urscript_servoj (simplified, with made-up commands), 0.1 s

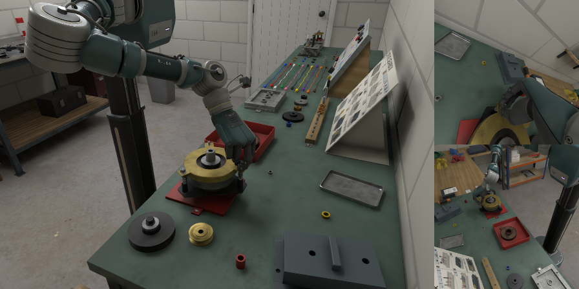R joints 83 65 -110 116 35 -69 100, 505 -272 120, 0 1 -100, 87 -49 0, 4, tips 15 36 124, 24 54 126, 5 56 125, -10 43 56, -22 42 51. Torso joints 827. Base. Camera 713 -848 534, -37 78 -51, 91 42 -2
servoj([1.4446, 1.1276, -1.9157, 2.0318, 0.6080, -1.2059, 1.7431])
rq_move(246)
set_thumb([0.015, 0.036, 0.124])
set_index([0.024, 0.054, 0.126])
set_middle([0.005, 0.056, 0.125])
set_ring([-0.010, 0.043, 0.056])
set_little([-0.022, 0.042, 0.051])
set_torso([0.827])
set_base([0.000, 0.000, 0.0000])

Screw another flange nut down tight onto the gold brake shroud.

servoj([1.4128, 0.9513, -1.8431, 1.9229, 0.7908, -1.5927, 2.1934])
rq_move(255)
set_thumb([0.018, 0.050, 0.120])
set_index([0.023, 0.048, 0.123])
set_middle([0.005, 0.050, 0.122])
set_ring([-0.010, 0.043, 0.055])
set_torso([0.825])
set_base([0.000, 0.000, 0.0001])
